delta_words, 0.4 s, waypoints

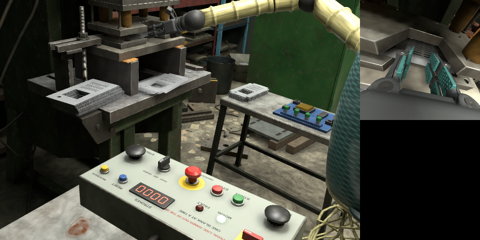R -97 336 1665, -76 35 54, 58 0 81, 37. Base. Camera 1371, 3 42 91, 100 -6 0

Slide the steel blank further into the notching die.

R left 4 down 1 away 3 tipaway 0 close 1 B500500500
